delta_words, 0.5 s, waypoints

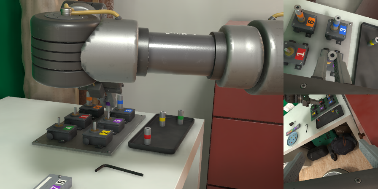R 514 77 964, -81 59 5, 31 34 89, 110. L -77 290 996, 16 77 62, 97 0 -26, 15. Camera 1098, 1 26 97, 100 -3 0

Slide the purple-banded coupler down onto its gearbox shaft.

R right 0 L down 12 near 1 close 15
